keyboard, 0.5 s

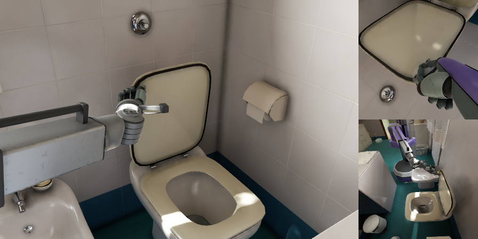R -119 373 870, -7 -55 83, -4 84 55, 0, tips 32 78 94, 28 113 114, 5 29 74, -8 26 69, -19 29 64. Camera 1115, 0 50 87, 100 0 0

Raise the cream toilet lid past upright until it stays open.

> a32 r3 w56 k4 q3 index 0 -2 1
